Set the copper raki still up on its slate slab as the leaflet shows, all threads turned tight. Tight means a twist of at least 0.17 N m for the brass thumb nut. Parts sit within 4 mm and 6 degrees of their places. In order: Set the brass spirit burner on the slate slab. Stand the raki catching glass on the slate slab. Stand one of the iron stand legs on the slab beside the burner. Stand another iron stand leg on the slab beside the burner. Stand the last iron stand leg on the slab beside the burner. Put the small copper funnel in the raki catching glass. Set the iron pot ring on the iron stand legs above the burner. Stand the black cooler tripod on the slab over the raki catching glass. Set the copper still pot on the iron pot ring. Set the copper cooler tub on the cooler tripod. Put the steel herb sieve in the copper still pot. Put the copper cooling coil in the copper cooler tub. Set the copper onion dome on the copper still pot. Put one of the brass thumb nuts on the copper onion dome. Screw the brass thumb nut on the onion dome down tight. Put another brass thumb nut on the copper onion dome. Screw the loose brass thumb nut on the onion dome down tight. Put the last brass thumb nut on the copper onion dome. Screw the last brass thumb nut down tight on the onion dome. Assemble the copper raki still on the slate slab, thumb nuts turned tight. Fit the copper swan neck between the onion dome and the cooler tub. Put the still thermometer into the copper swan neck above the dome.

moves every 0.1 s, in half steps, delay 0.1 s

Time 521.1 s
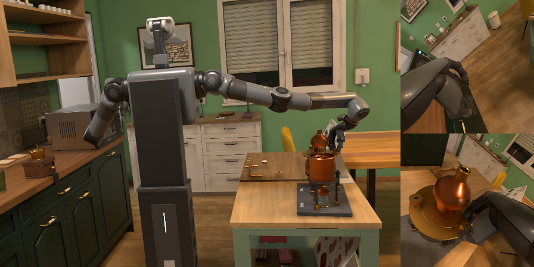C510 R645608671486599496476500597027t516525624i525569625m506568625r487540566e576543645 L384568797500600499477499403017t517477608i526431609m506456575r487460567e359575707

R500500500500504500500t501505499i500496499m500498499
R501500502498508501500t502519495i499490497m500492497r500501498
R501500497499520504500t500501500i500498500m500499500r500501500
R501498497500536506500t501511497i500494499m500495499r500500499
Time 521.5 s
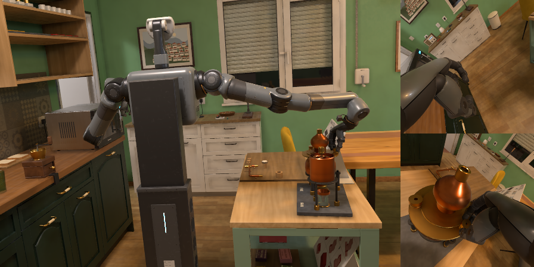C510 R645608671485599496478500598019t517529623i525564624m506565624r487540566e576543643 L384568797500600499477499403017t517477608i526431609m506456575r487460567e359575707

R501496496500558511500t502521493i499488497m500490497r500500497
R502494493501578515500t504528489i499485495m500488495r500500497e455516412
R502496493504588518500t503522492i499488496m500490496r500500497
R500498494508590516500t503519494i499489497r500500497
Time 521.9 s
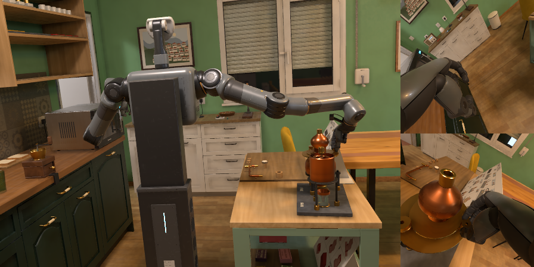C510 R645608670476597506526501596016t516532623i525564625m506564624r487541563e569546630 L384568797500600499477499403017t517477608i526431609m506456575r487460567e359575707

R499496496509588514500t503515495i499491497m500493497
R497494497511588513500t503511497i499492498m500494498r500500497e435502426
R496500495515590512500t502508498i500494498m500496499r500500497
R497504492516584509500t502505499i500495499m500497500e435522456
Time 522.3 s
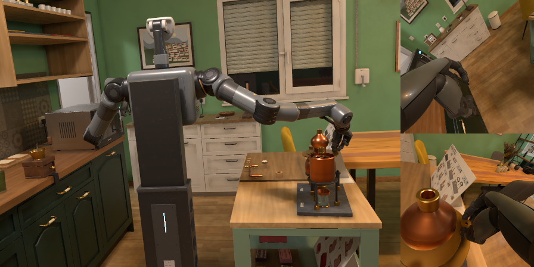C510 R645608670477593528580501560017t516531623i525564625m506564624r487541560e556549614 L384568797500600499477499403017t517477608i526431609m506456575r487460567e359575707

R497502492510552505500t501504499i500496499m500498500r500501498e455528480
R499502496504520501500t501503499i500496499m500499500r500502499
Rt501502500i500496499r500501501
Ri500497499r500500502
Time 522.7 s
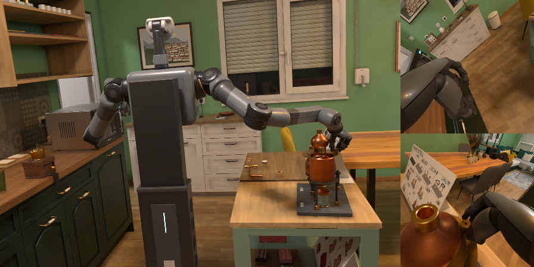C510 R645609670486590540595500532018t517530623i525565625m506564624r487542558e547552608 L384568797500600499477499403017t517477608i526431609m506456575r487460567e359575707

Ri500497499r500499503
Rt500504499
R502500499t500502500i500498500r500500501
R503500501498496501500t500499500i500499500m500499500r500501498
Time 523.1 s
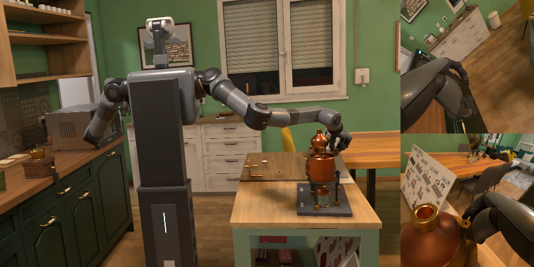C510 R645609670486590540595500532018t517530624i525565625m506564624r487541560e547552608 L384568797500600499477499403017t517477608i526431609m506456575r487460567e359575707

R503500503497486499500i500501500m500501500
R504500505495470498500t500498500i500502500m500502500
R503498508490448495500t500498500i500503500m500503500
R503494509488428491500t500497500i500503500m500504500
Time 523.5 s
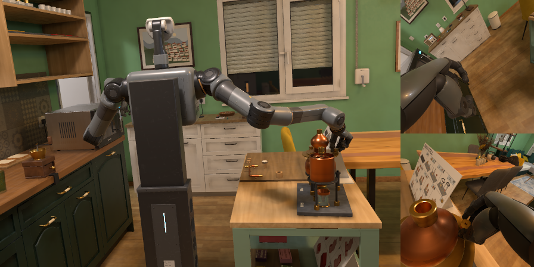C510 R645609670482591536591500542021t517527624i525566625m506565624r487542558e550551610 L384568797500600499477499403017t517477608i526431609m506456575r487460567e359575707

R503494508490416489500m500502500
R502498506491412486500
R501498504492412484500i500501500r500499502
R500494500494412483500r500499504
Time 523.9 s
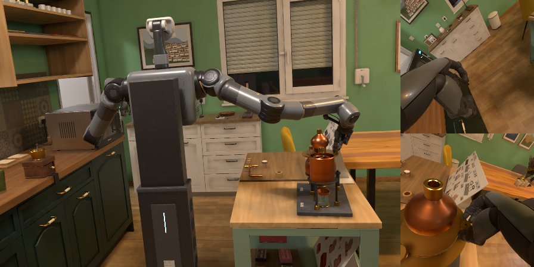C510 R646608671474596513545500589027t517525624i525568625m506568624r487542558e562549621 L384568797500600499477499403017t517477608i526431609m506456575r487460567e359575707

R498496501496412482500r500499504
R496504501498412482500r500499504
R496506501499430485500r500499504
R498502501499466492500m500501501
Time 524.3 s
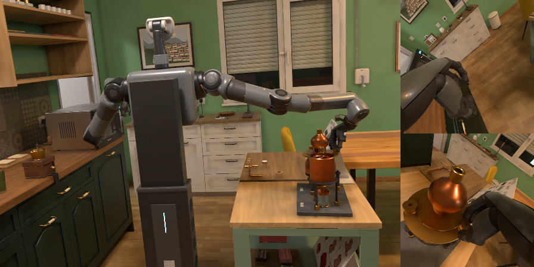C510 R645608671484599498483499599027t517525624i526569625m506568624r487541563e574544640 L384568797500600499477499403017t517477608i526431609m506456575r487460567e359575707

Rr500500502
Rr500500501
Rr500500501
hold
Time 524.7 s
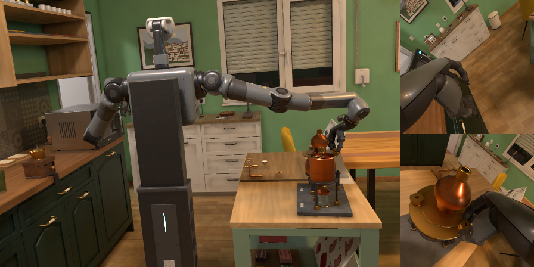C510 R645608671486599497475500597028t517524624i526569625m506569625r487540566e576543645 L384568797500600499477499403017t517477608i526431609m506456575r487460567e359575707

Rt500504500i500495500m500496500
R500502500498502501500t500506499i500496499m500497499
R499500498499508503500t501519495i499490497m500491496r500500498
R499498496499520504500t500505499i500497499m500497499r500500501
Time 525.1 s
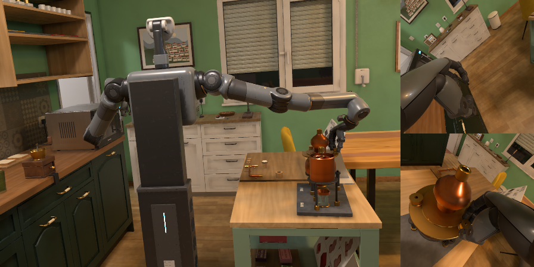C510 R645608671486599496476500597021t517528624i525565625m506566625r487540566e576543645 L384568797500600499477499403017t517477608i526431609m506456575r487460567e359575707

R499498498500536506500t501515496i499492498m500493498r500500498
R501496497500560511500t503524491i499487496m500489496r500500497
R501494496502580516500t504525491i499486496r500500497e453518413
R500496494504588518500t504522492i499488496m500491496r500500497
